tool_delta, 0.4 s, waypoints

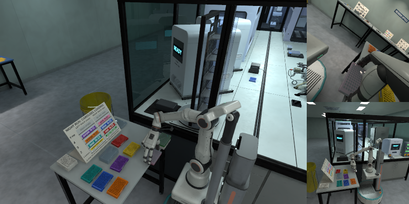R -12 1072 953, 0 100 -2, -50 -2 -87, 128, tips 22 -7 177, 34 142 179, 9 142 178, -14 59 84, -31 58 76. Base. Camera 1094, 0 53 85, 100 1 0

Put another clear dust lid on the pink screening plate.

R500500500500500500499t500500500i500501500m500500500r500500500l501500500 B500500500
